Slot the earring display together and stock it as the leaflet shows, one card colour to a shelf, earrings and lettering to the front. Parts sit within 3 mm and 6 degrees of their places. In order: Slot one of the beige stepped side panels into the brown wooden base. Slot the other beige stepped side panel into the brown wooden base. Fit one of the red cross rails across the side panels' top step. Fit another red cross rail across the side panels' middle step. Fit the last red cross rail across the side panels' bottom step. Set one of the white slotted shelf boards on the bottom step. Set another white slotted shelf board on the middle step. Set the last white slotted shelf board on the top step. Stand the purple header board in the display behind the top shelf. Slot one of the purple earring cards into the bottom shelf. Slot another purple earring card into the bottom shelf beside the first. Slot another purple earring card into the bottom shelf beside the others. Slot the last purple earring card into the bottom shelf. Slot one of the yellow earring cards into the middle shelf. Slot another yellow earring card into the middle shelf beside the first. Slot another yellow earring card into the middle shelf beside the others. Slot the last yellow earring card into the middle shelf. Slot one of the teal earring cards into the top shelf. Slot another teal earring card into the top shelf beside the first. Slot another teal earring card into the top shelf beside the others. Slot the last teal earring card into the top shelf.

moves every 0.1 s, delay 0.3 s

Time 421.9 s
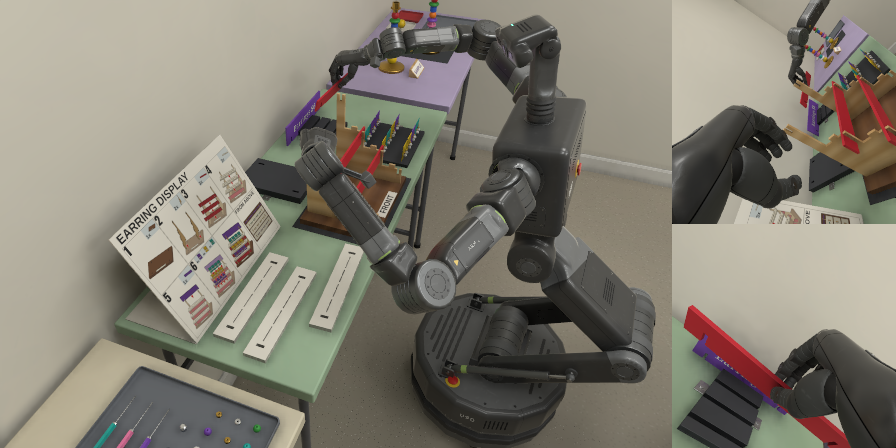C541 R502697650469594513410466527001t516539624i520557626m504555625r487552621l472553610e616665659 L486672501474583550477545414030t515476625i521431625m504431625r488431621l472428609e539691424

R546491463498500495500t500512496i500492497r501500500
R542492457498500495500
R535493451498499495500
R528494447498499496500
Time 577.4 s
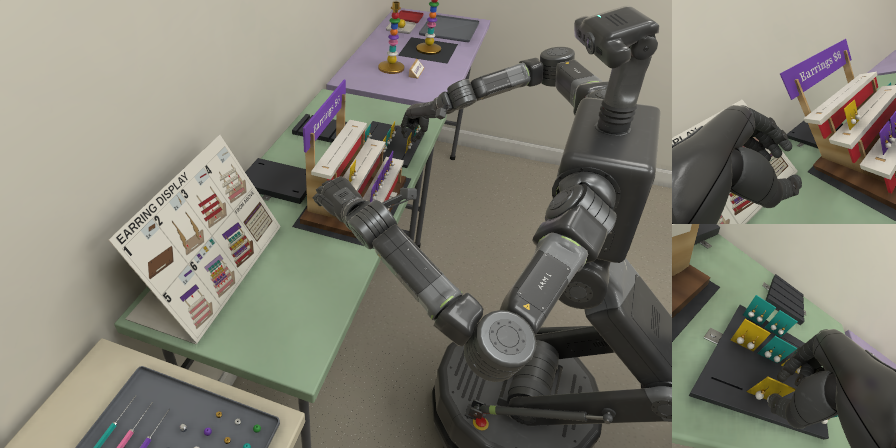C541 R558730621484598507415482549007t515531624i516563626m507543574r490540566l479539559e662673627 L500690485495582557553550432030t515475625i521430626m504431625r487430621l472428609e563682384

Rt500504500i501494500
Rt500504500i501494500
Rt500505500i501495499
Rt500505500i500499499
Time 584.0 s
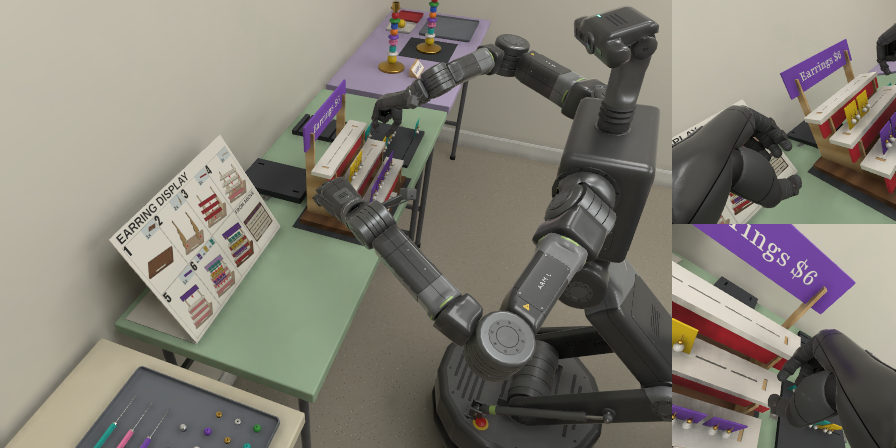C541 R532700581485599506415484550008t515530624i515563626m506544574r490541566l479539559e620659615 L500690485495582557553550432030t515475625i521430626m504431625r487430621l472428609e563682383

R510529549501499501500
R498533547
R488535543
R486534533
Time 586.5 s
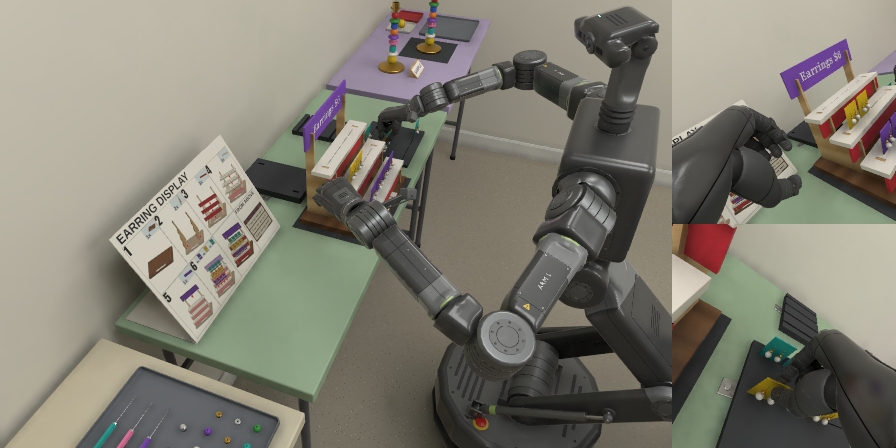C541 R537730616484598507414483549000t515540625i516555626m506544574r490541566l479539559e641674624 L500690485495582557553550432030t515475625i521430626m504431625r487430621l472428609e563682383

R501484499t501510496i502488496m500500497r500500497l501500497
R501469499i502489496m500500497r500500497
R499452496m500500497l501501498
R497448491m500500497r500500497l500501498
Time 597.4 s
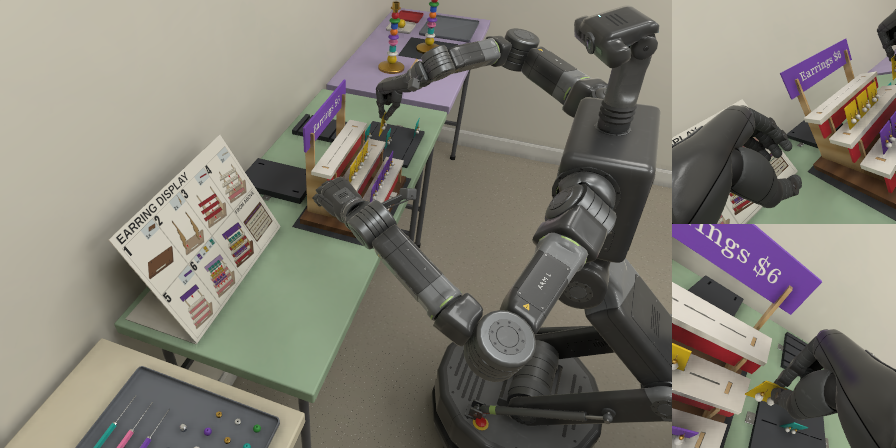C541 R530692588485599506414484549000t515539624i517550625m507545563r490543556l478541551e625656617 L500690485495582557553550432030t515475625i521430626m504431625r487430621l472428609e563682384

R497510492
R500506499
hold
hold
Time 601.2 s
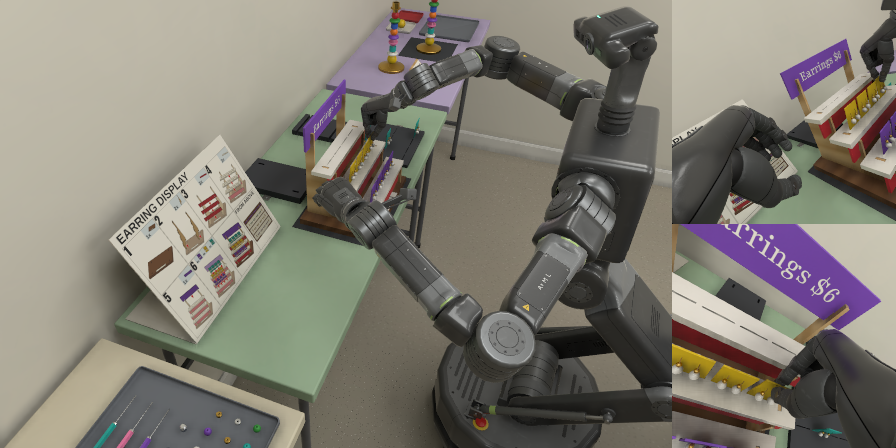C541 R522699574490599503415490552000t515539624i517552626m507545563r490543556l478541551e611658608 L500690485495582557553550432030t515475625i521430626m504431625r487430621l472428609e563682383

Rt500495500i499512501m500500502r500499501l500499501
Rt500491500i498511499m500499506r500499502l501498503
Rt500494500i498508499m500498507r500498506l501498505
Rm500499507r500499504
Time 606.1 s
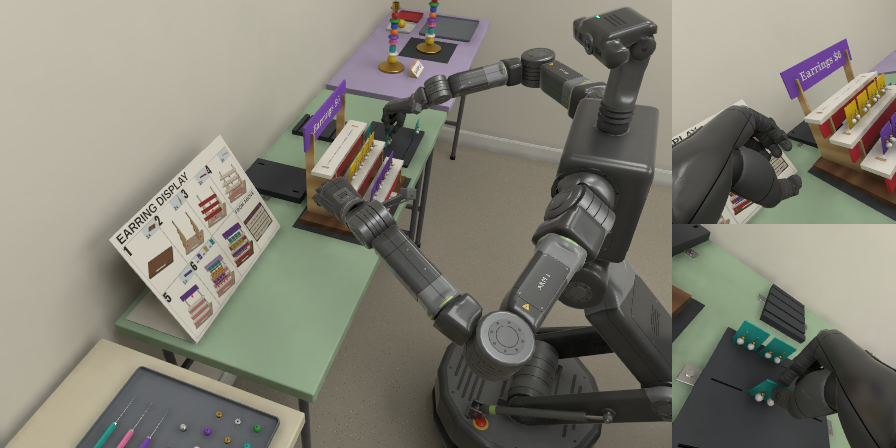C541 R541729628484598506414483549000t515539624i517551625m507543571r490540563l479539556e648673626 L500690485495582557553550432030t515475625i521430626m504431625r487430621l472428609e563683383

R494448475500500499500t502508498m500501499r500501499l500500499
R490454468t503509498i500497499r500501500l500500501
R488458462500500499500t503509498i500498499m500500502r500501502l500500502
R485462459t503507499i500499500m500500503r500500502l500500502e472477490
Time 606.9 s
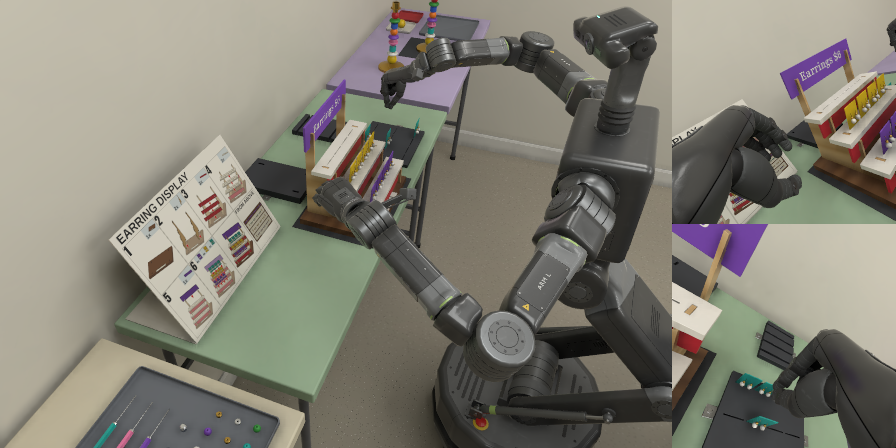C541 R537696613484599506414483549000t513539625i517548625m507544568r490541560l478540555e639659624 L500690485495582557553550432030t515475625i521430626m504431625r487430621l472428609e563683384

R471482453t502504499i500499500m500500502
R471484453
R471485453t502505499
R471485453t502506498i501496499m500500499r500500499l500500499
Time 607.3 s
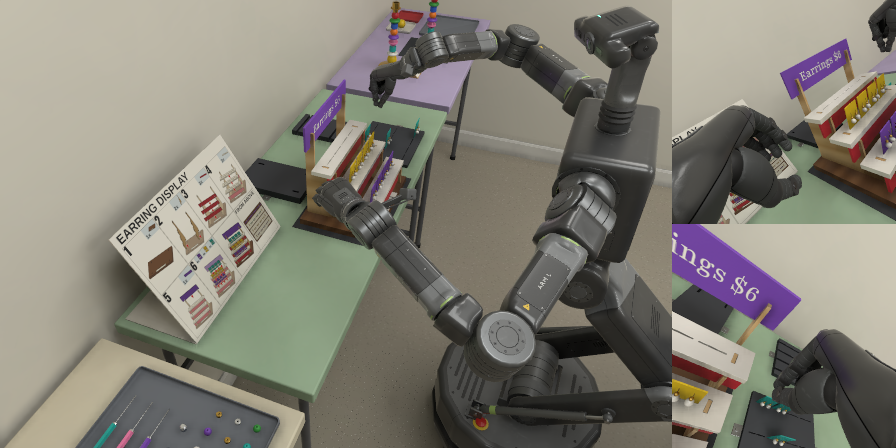C541 R526685593485599507414484549000t513540625i517551625m507544573r490540565l479539558e624653616 L500690485495582557553550432030t515475625i521430626m504431625r487430621l472428609e563682384

R470485453m500500497r500500498
R470485453r500500497l500500498
R471485453m500500498
R471489453m500500498
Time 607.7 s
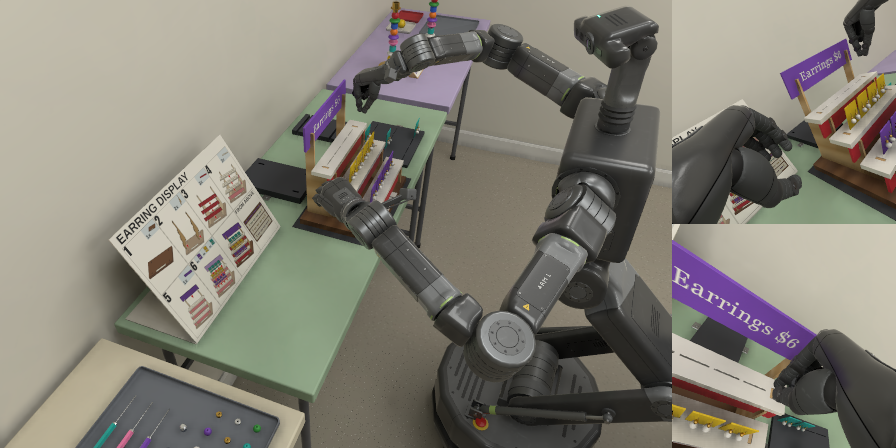C541 R514679574485599507414484549000t513541625i517552626m507544574r490541565l479539559e608648603 L500690485495582557553550432030t515475625i521430626m504431625r487430621l472428609e563682383

R471497454r499500499l500501499
R477509463
R486521477r500501499
R495523491i501497499
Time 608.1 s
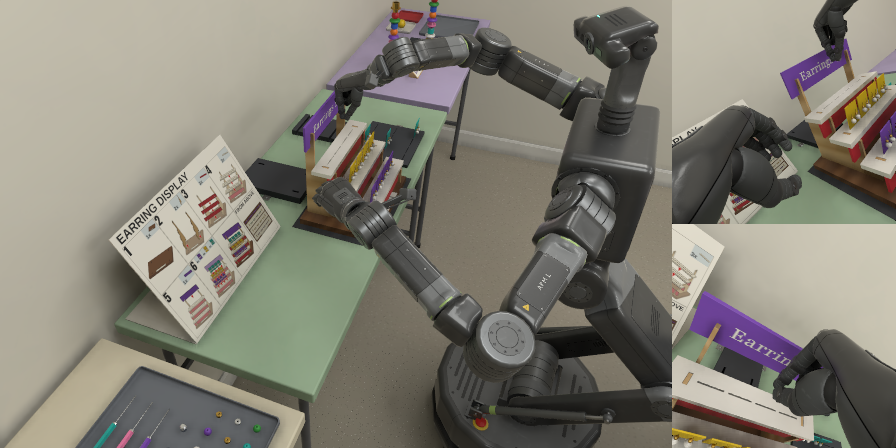C541 R501674555486599507414484549000t513541625i517551626m507544571r490540563l478539557e595644584 L500690485495582557553550432030t515475625i521430626m504431625r487430621l472428609e563682383

R500517499499500500500t502504498
R502507500i501498499
Rt502502499i500501500m500500501r500499501l501499501
R501499500t501502499m500500502r500499502
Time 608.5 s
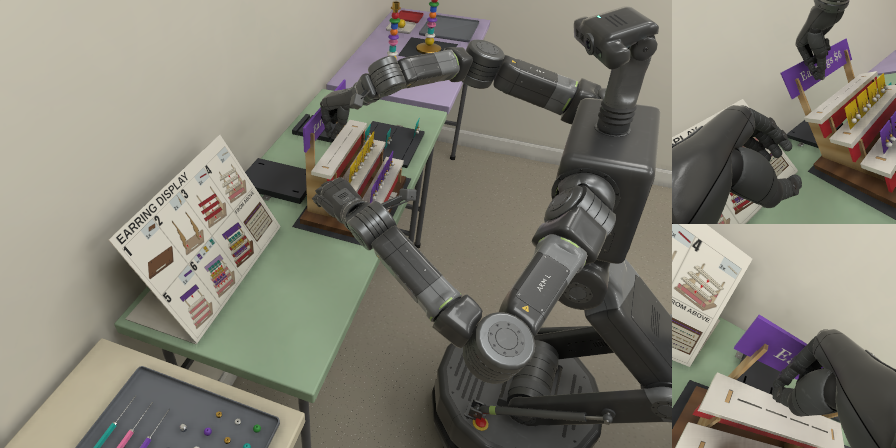C541 R494680544485599507414484549000t513541625i517551626m507544570r490541562l478540556e589647573 L500690484495582557553550432030t515475625i521430626m504431625r487430621l472428609e563682384

Rt501503499l501499502
Rm500500502r500500502
Rt501504499i500501500l500500501
hold
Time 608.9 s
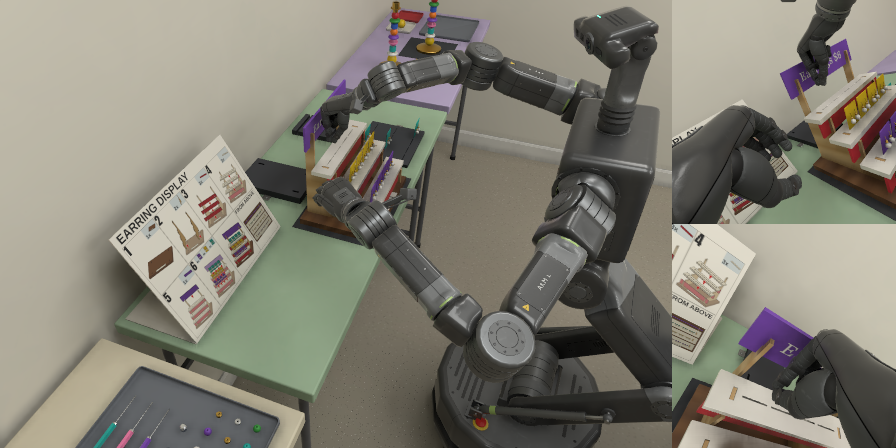C541 R494682544486599506414485549000t513539624i518549625m507544570r490540563l479539557e589648573 L500690485495582557553550432030t515475625i521430626m504431625r487430621l472428609e563682383

hold
R503499501r500500499
hold
Ri500502500
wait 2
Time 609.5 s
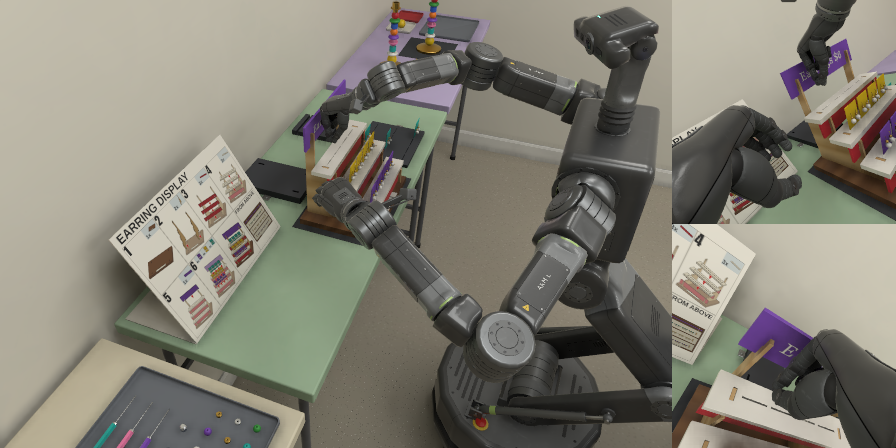C541 R494683544486599506414485549000t513539624i518549625m507544572r490540564l479539558e589648573 L500690485495582557553550432030t515475625i521430626m504431625r487430621l472428609e563682383

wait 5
Ri500502500
hold
hold
hold
hold
Rt501503498
Ri500503500
Rt501504499i500502500
R502498501t501505499i500501500m500500499l500500499
R507491507t501502499i500503500
R514483515t501495500i499510502m500500501r500500501l500500501
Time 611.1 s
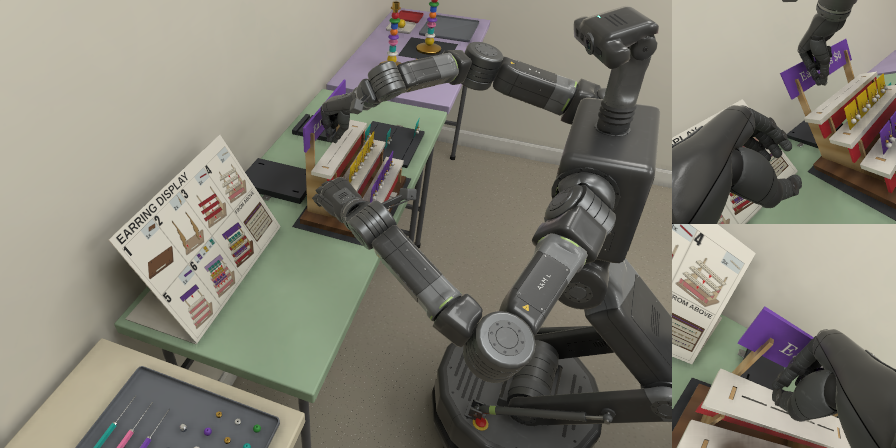C541 R494683544486599506414485549000t513538624i518549625m507544572r490540564l479539558e589648574 L500690485495582557553550432030t515475625i521430626m504431625r487430621l472428609e563682383

R525483528500500501500t501489500i498519503m500500502r500500502
R535491540t501489500i498520502m500500503
R539498547500500501500t500493500i497515501l500500501
R539501549t500498500i499503498
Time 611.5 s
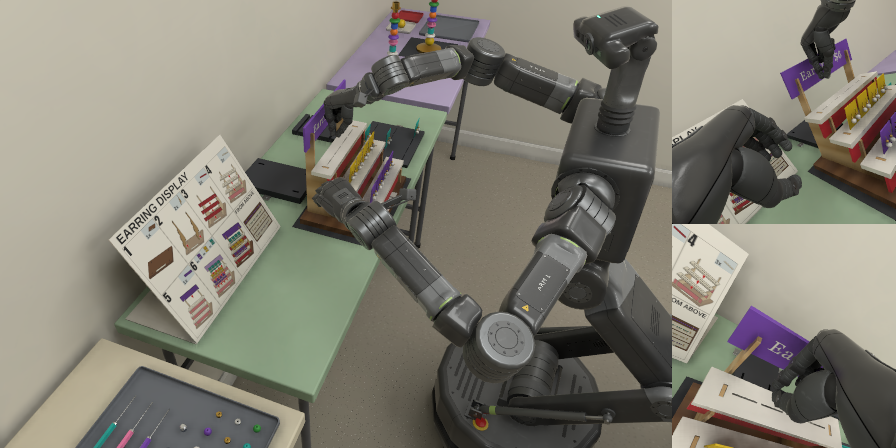C541 R497679548485599506414484549000t514536624i518552626m507543572r490540564l479539558e591647577 L500690485495582557553550432030t515475625i521430626m504431625r487430621l472428609e563682383

R539504549t500501500
R538507549500500500500
R535511550t501501500
R533514551501500500500t501501500i499500499
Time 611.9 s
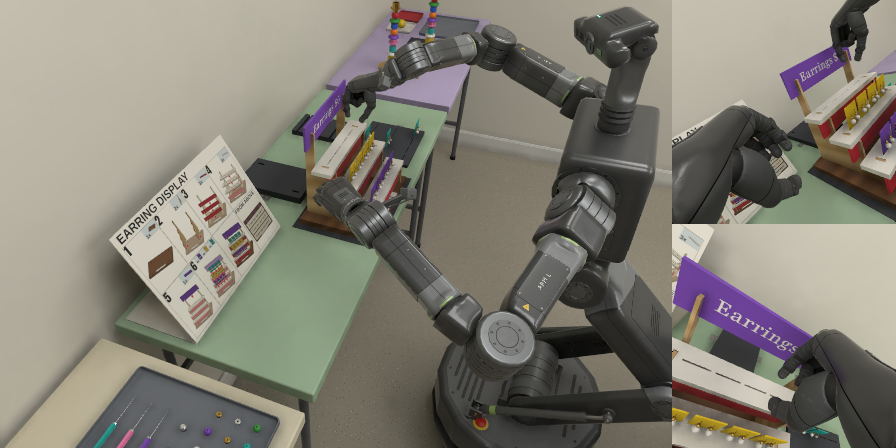C541 R512678566484598507415483549013t514527624i516567627m507544575r490540565l478539559e603646596 L500690485495582557553550432030t515475625i521430626m504431625r487430621l472428609e563682384

R531519551
R529522550i499500500
R526525550500500500500
R524528550
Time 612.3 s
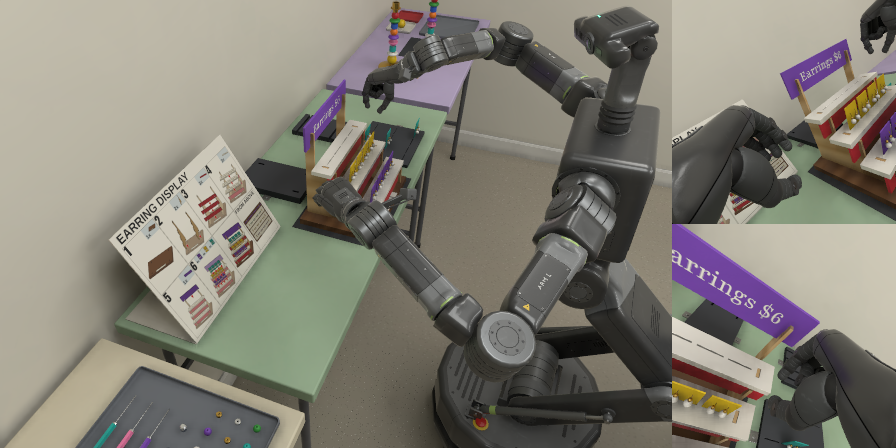C541 R525683586483598507415482549010t515529624i516565626m507544575r490540565l478539559e619650612 L500690485495582557553550432030t515475625i521430626m504431625r487430621l472428609e563682383

R521531549t500501501
R519533547
R516538545
R514542541500501501500
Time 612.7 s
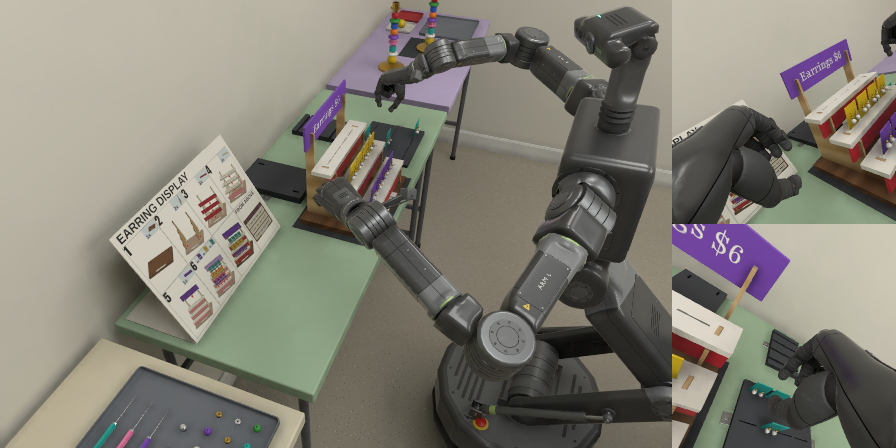C541 R535694605483598507415482549010t515529624i515566626m507544575r490540565l478539559e635657622 L500690485495582557553550432030t515475625i521430626m504431625r487430621l472428609e563682383

R510548533
R506552524
R503547513
R501536506
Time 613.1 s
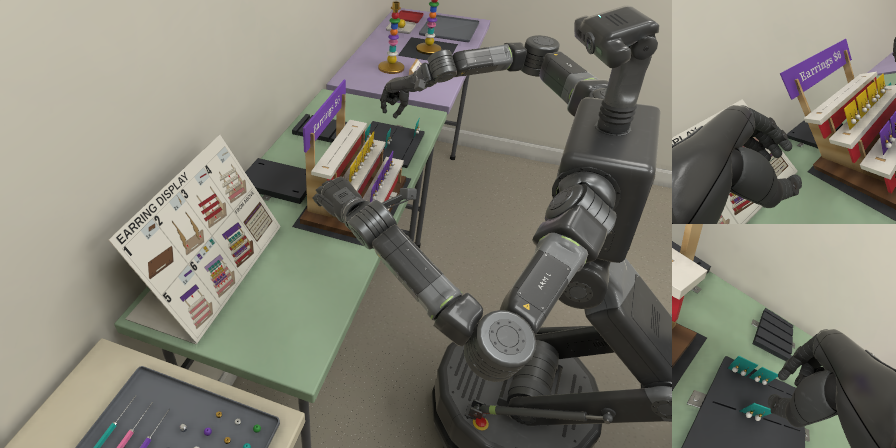C541 R541710623483598507415482549009t515530625i515566626m507544575r490540565l478539559e646664626 L500690485495582557553550432030t515475625i521430626m504431625r487430621l472428609e563682383

R500522501
R500513500
hold
hold
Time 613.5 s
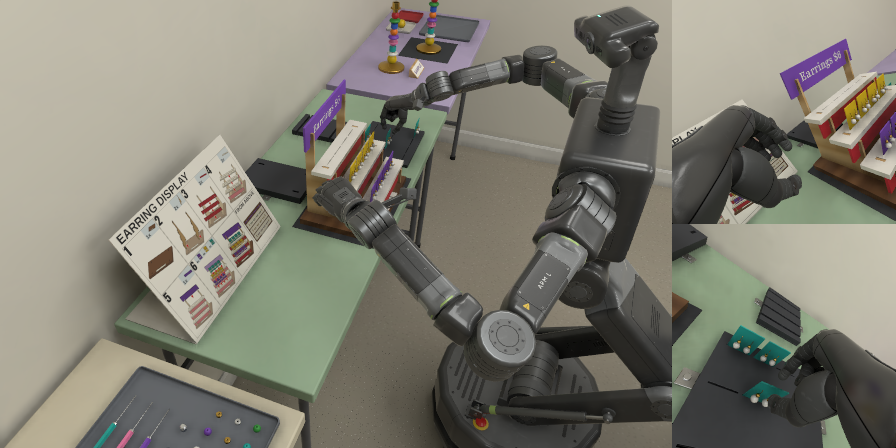C541 R541727628483598507415482549009t515530625i515566626m507544575r490540566l478539559e648672626 L500690485495582557553550432030t515475625i521430626m504431625r487430621l472428609e563682383

R501499500
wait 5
R500499499
hold
hold
hold
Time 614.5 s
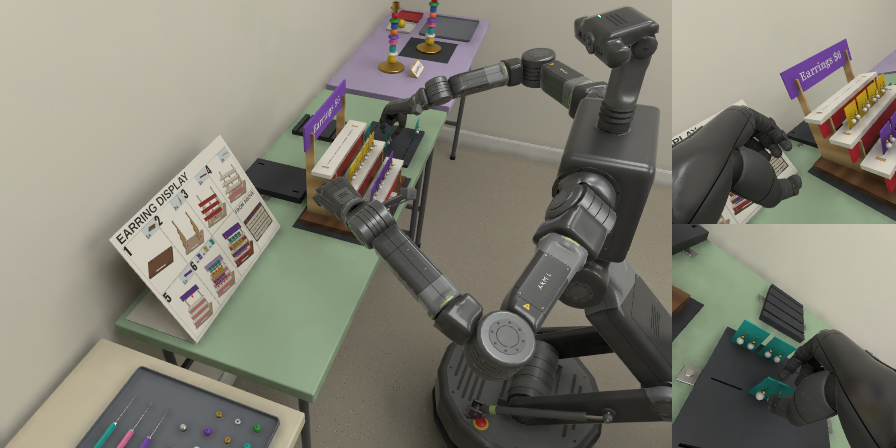C541 R541730628483598507415481549009t515530625i515566626m507544575r490540566l478539559e648673626 L500690485495582557553550432030t515475625i521430626m504431625r487430621l472428609e563682384

Rt500506500i501495500
hold
Rt500506500i501494500
Rt500506500i500495500
Rt500506500i500495500
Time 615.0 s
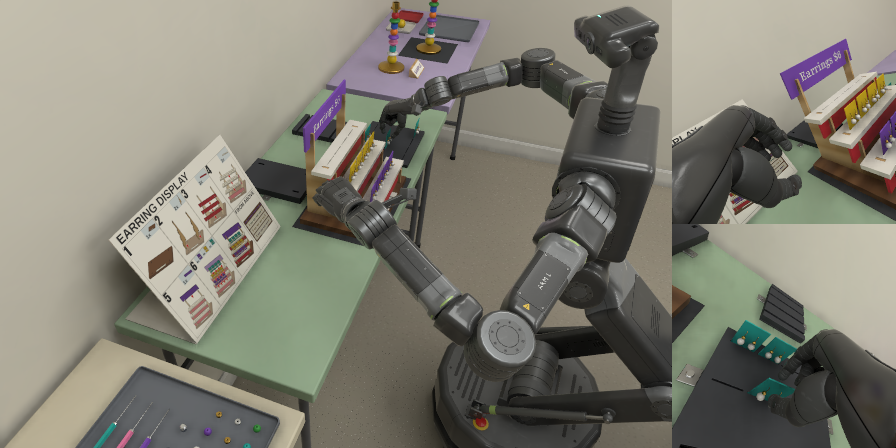C541 R541730627483598507415481549009t515530625i515565626m507544575r490540566l478539559e648674626 L500690485495582557553550432030t515475625i521430626m504431625r487430621l472428609e563682384

Rt500506500i501494500
Rt500503499i501494499
Rt500506498i501494498m500500499
Rt501510496i501491496m500500497r500500498l501500498
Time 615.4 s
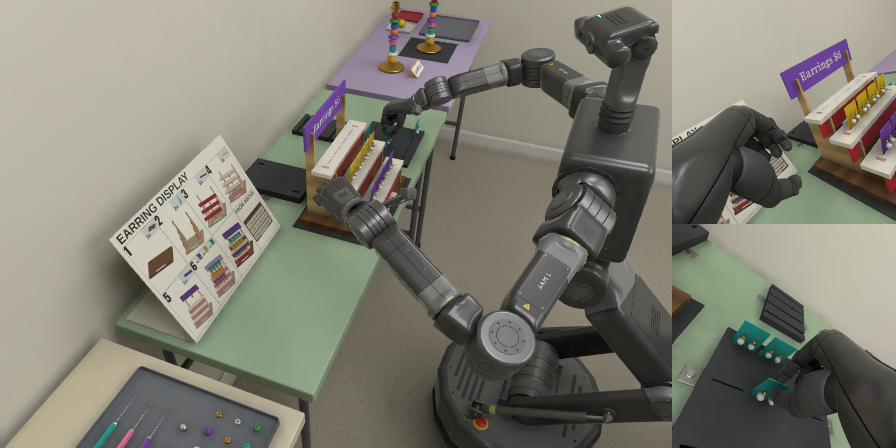C541 R541730627483598507415481549000t515539625i516558626m507544575r490540566l478539559e648674626 L500690485495582557553550432030t515475625i521430626m504431625r487430621l472428609e563682384

Rt502514495i502489495r500500497
R501497500m500500497l501501497
R501492500t501511496i502488496m500500497r500500497
R501486500m500500497r500500497l501500498
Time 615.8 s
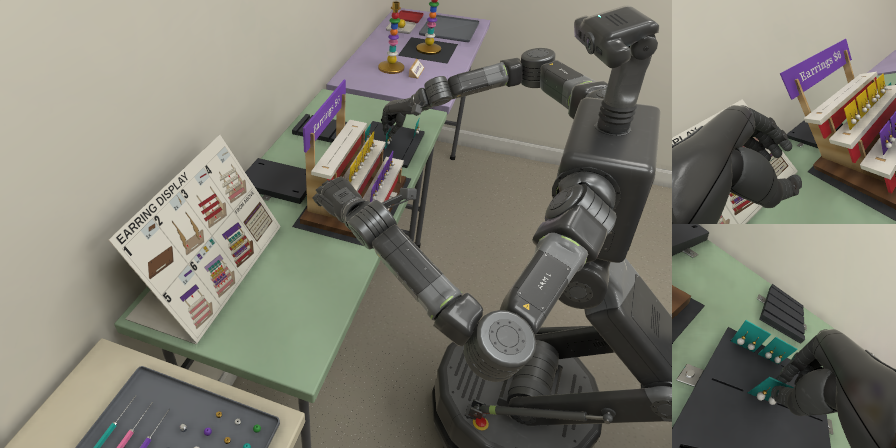C541 R541730627483598507415481549000t515542624i516554626m507544574r490540565l479539559e648674626 L500690485495582557553550432030t515475625i521430626m504431625r487430621l472428609e563682384

R501479500m500500497l500500498
R501479500m500500497r499500497l500500498
R502486500
Rt502511496m500500497r500501497l500501498
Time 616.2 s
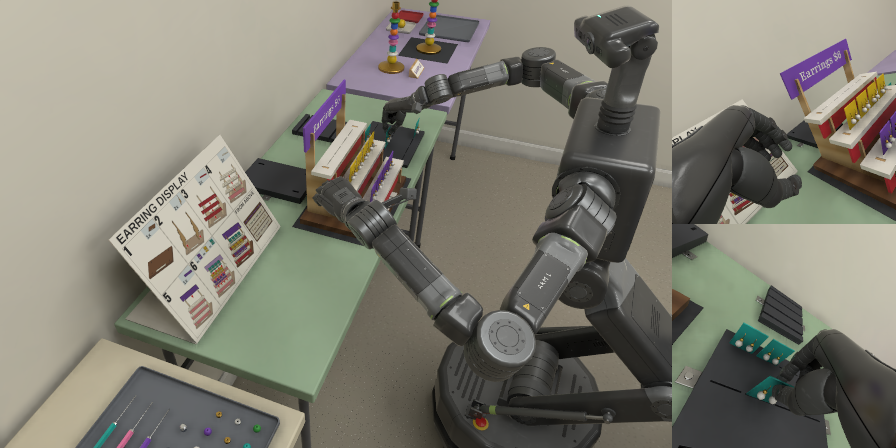C541 R541728628483598507415482550000t515543624i516555626m507544570r491540562l479540556e648673626 L500690485495582557553550432030t515475625i521430626m504431625r487430621l472428609e563682384

R501499500
Rm500500497r500501498l500501498
hold
hold
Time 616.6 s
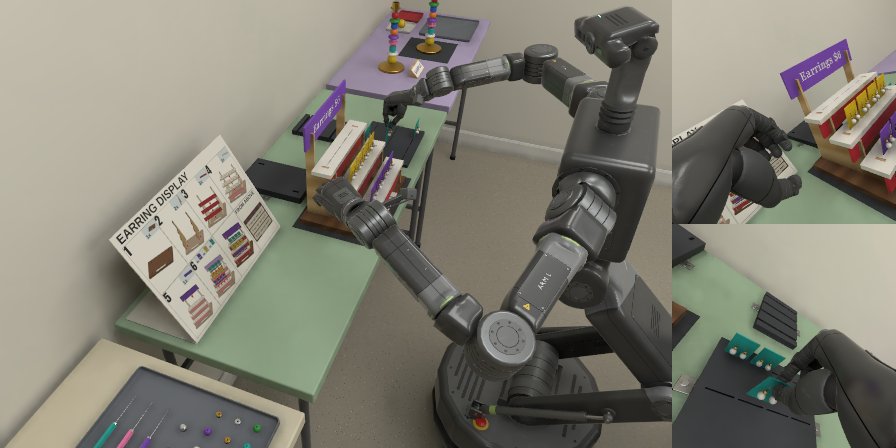C541 R541722628483598507415481549000t515542624i516554626m507544566r490540558l479540554e648671626 L500690485495582557553550432030t515475625i521430626m504431625r487430621l472428609e563682383

R500484498m500501499r500501499l500501499
R498468496
R493452490e492479499
R489448483
R483448476
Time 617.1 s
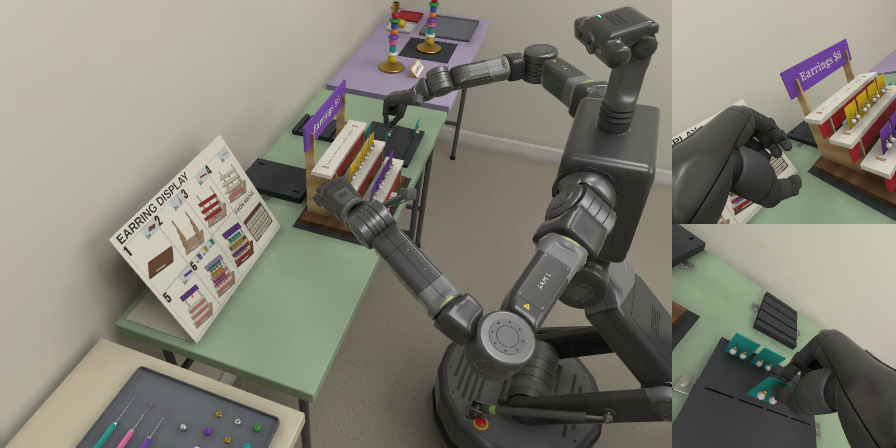C541 R541721627483598507415482549000t515542624i516554626m507544563r490541556l478541551e648670626 L500690485495582557553550432030t515475625i521430626m504431625r487430621l472428609e563682384

R480452470500499500500
R477456465
R477461462
R476466457
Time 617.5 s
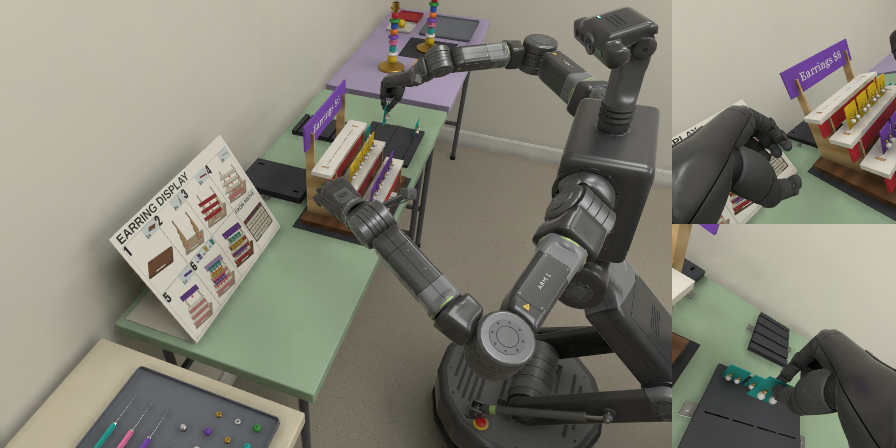C541 R537702622483598507415481550000t515542624i516554626m507545563r490542556l478542551e643662625 L500690485495582557553550432030t515475625i521430626m504431625r487430621l472428609e563683383

R475472454
R475478450
R474483449500500500500
R474487448
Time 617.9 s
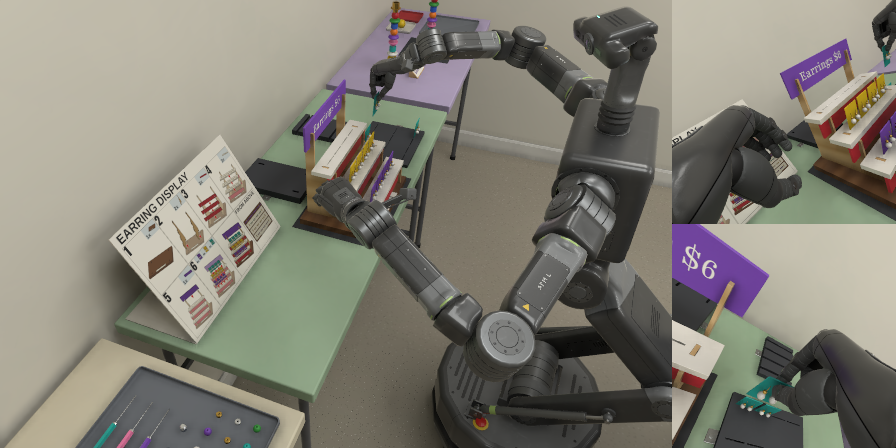C541 R527686607483598507415481549000t515542624i516554626m507545563r490542556l478542551e630655620 L500690485495582557553550432030t515475625i521430626m504431625r487430621l472428609e563683383

R474489447
R475490447
R475491448
R475490448
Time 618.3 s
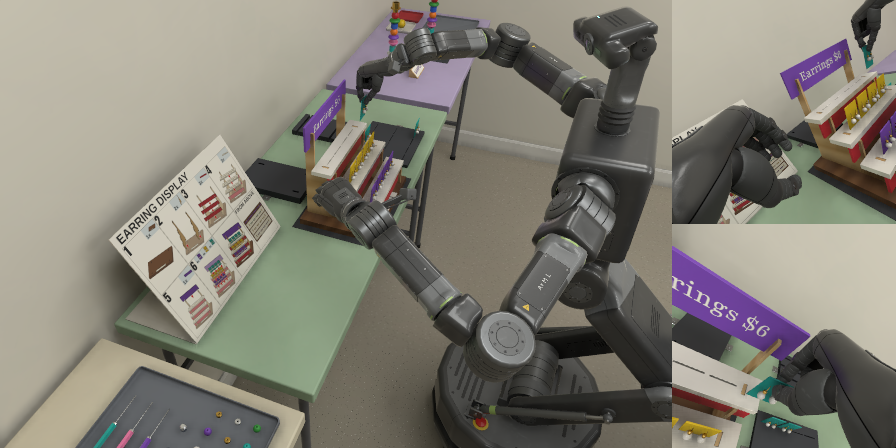C541 R516679587483598507415482549000t515542624i516554626m507545563r490542556l478542551e615650609 L500690485495582557553550432030t515475625i521430626m504431625r487430621l472428609e563683383

R475491448
R475494448
R476500450
R483512462
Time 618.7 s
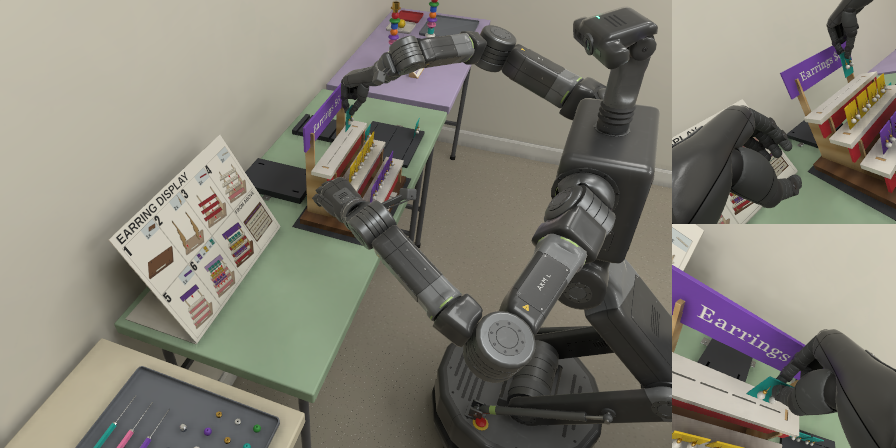C541 R506676565483598507415482549000t515542624i516554626m507545563r490542556l478542551e601646594 L500690485495582557553550432030t515475625i521430626m504431625r487430621l472428609e563683383

R490522477
R497521492
R500512499
hold
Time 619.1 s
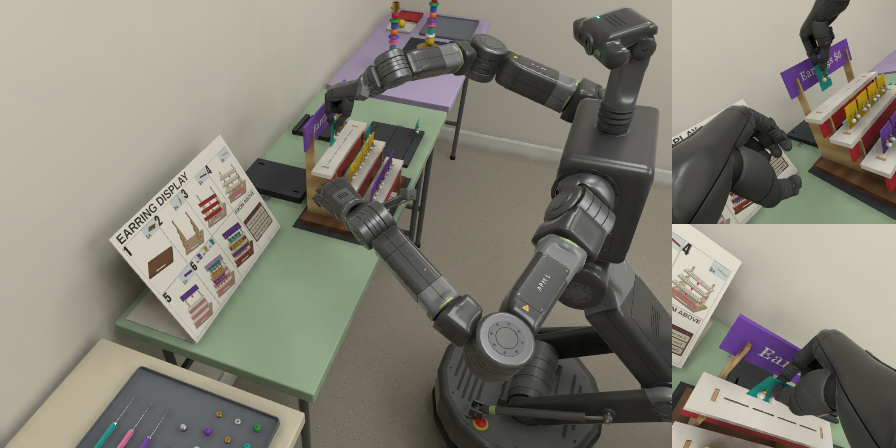C541 R496676546483598508415482549000t515542624i516554626m507545563r490542556l478542551e591645576 L500690484495582557553550432030t515475625i521430626m504431625r487430621l472428609e563683383

hold
hold
hold
hold
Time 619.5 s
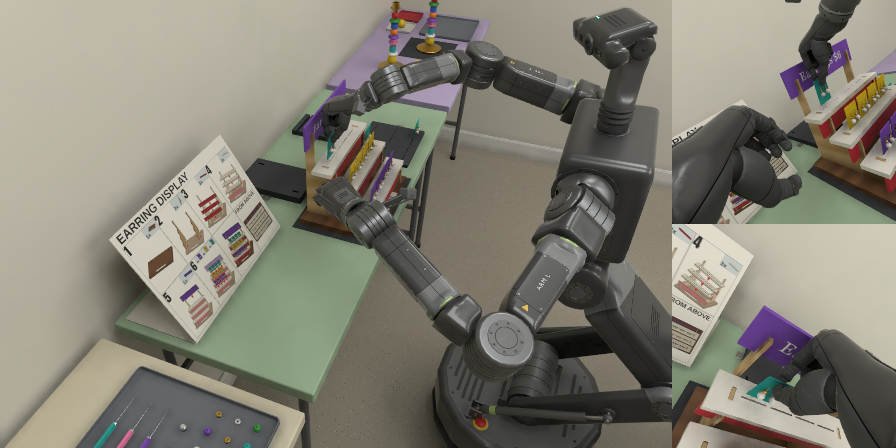C541 R495683544483598507415481549000t515542624i516554626m507545563r490542556l478542551e590648575 L500690485495582557553550432030t515475625i521430626m504431625r487430621l472428609e563683384

hold
R502499501
R502499501
R502499501
hold
R502499501
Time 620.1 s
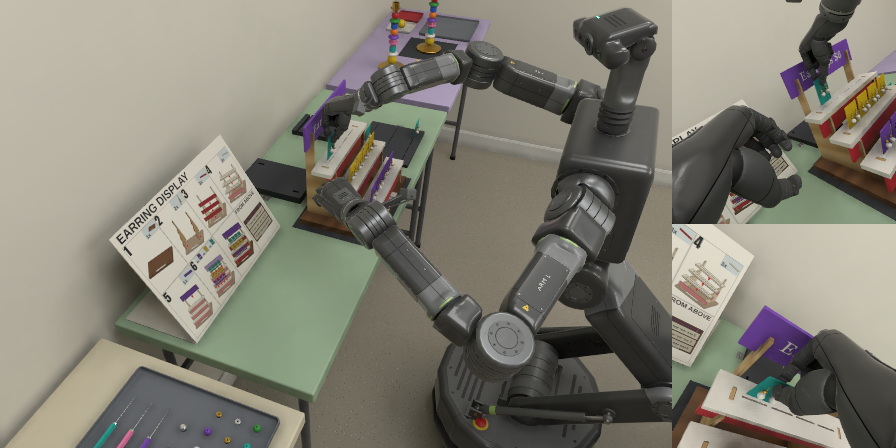C541 R495683544483598507415481549000t515542624i516554626m507545563r490542556l478542551e590648575 L500690485495582557553550432030t515475625i521430626m504431625r487430621l472428609e563683383

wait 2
R501503500
R501508500499500499500
R501511499
R501509500
R501505500
